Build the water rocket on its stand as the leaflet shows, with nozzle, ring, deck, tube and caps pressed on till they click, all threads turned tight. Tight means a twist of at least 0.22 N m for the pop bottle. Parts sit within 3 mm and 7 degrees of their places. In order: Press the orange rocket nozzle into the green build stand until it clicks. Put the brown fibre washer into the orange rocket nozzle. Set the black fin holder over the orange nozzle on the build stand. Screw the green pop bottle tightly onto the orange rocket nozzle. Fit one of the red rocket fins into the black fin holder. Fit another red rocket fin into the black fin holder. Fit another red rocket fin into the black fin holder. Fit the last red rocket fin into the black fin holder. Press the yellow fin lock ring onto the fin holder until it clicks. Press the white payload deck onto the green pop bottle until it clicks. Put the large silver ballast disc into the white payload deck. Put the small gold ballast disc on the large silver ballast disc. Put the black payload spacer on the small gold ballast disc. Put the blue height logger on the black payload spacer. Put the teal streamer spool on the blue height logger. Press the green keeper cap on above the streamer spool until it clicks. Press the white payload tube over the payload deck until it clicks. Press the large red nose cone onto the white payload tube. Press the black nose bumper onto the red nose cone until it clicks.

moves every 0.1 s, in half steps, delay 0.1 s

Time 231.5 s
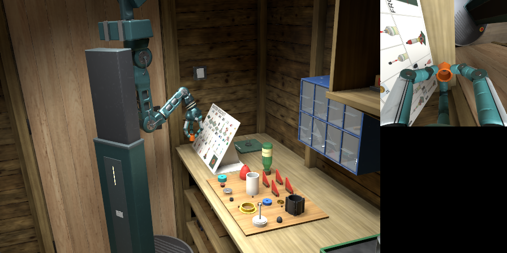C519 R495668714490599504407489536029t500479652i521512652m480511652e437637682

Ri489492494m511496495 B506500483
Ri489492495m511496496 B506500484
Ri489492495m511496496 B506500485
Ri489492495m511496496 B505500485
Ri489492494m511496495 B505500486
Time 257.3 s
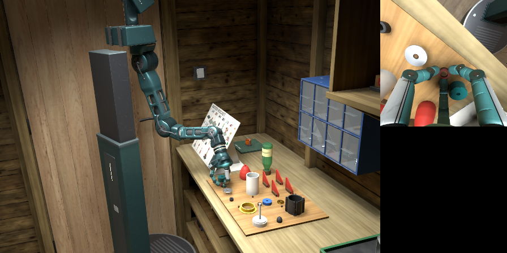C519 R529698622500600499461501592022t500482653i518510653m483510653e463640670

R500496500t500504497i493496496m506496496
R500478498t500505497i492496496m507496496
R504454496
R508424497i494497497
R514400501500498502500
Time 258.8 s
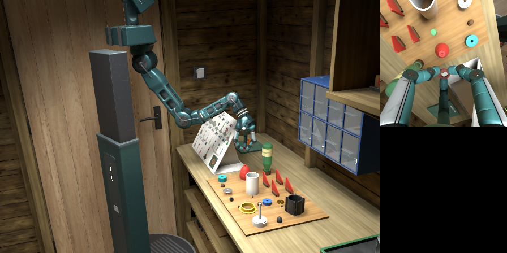C519 R561662648498600498423500564020t500482652i517510652m484509652e488629672

R563506611500462498500
R555508615500462498500
R547512618500464498500
R540518622502466498500
R532520623502466500500
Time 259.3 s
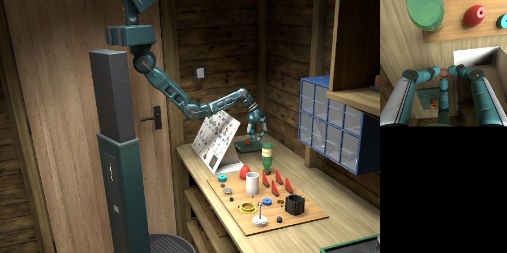C519 R578664679499600497405500532020t500482652i517510652m484509652e498623684

R524520622502466498500
R516524624502466498500
R508526625502468498500
R498526626504468498500
R490528624504468498500
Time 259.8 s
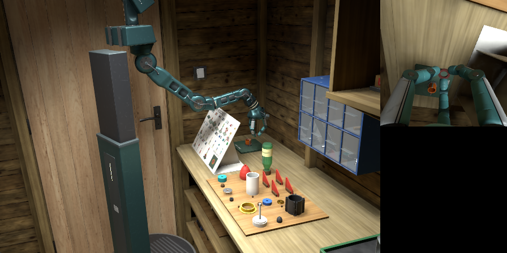C519 R584671713500600498400500500020t500482652i517510652m484509652e503616698

R483526615502472498500
R478524601502476500500
R482516575504482500500
R486510549504488500500
R492506523502494500500
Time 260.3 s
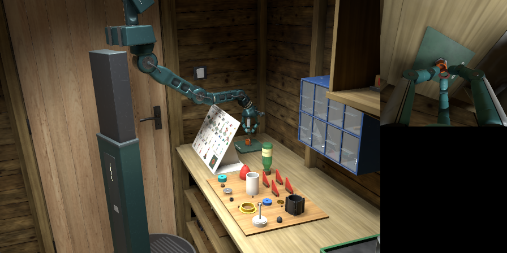C519 R580677743500600500403500476020t500482652i517510652m484509652e504609710

hold
hold
hold
hold
hold
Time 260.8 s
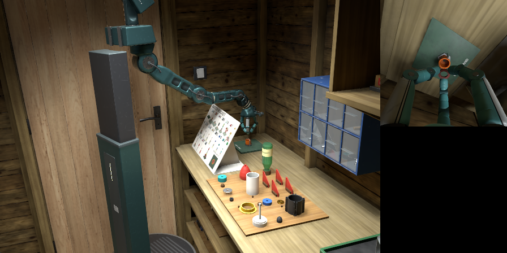C519 R579678746500600501404500473020t500482652i517510652m484509652e504609712

R500504500
R500516500e498518500
R500528500e496534500
R498530500e496536500
R500518500e498522500
Re500508500
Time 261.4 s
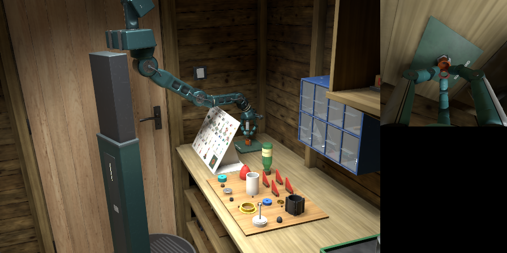C519 R579683745500600501404500473020t500482652i517510652m484509652e503614712

R500500500
hold
hold
R500508500500500498500
R502516498
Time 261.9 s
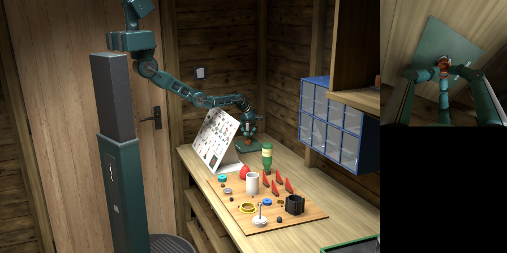C519 R579684745500600501404500473020t500482652i517510652m484509652e503615712

R500518498
R500514500
R500512500
R500512500
hold
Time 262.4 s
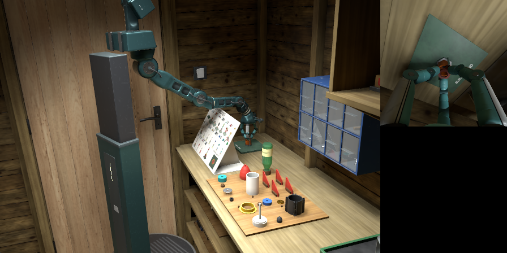C519 R579688745501600501404501473020t500482652i517510652m484509652e504614712

hold
R500502500
hold
Rt500502499i497498499m503498498
R500504500t500501500i499500500m500500501
Rt500499500i501501500m499501500
Rt500498500i502501500m498501500
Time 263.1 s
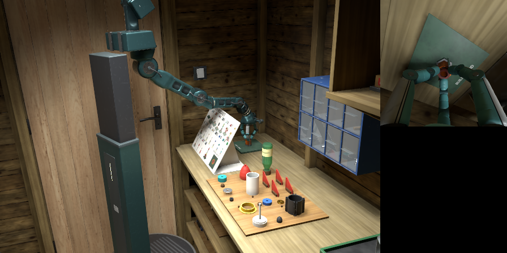C519 R579689745501600501404501473021t500482652i517510652m484509652e505613712

Rt500498500i502501500m497501500
Rt500497500i502501500m496502501
Rt500497500i503502500m495503501
Rm494503502
Ri501500500m494504502
